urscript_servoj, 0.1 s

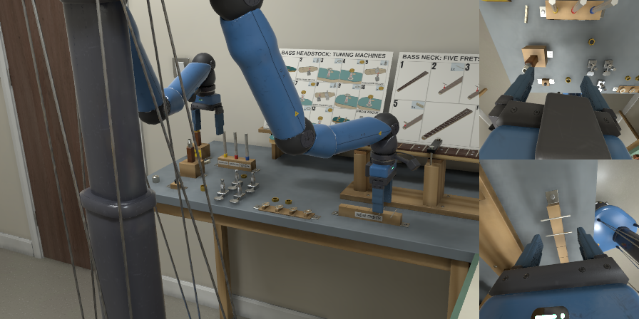R joints 14 18 71 0 -88 -115, 527 -328 57, 0 0 -100, -98 -18 0, 68. L joints 14 19 90 0 -109 -14, 531 328 178, 0 0 -100, 0 -100 0, 94. Torso joints 838. Base. Camera -866 -1021 734, 71 62 -33, 64 -77 -6
servoj([0.2492, 0.3076, 1.2323, 0.0033, -1.5442, -2.0036]) # right
rq_move(70) # right
servoj([0.2432, 0.3311, 1.5787, 0.0000, -1.9099, -0.2432]) # left
rq_move(0) # left
set_torso([0.838])
set_base([0.000, 0.000, 0.0000])

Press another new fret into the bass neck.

servoj([0.2491, 0.3064, 1.2341, 0.0026, -1.5420, -2.0036]) # right
servoj([0.2430, 0.3302, 1.5808, -0.0002, -1.9109, -0.2430]) # left
set_base([0.000, 0.000, 0.0001])
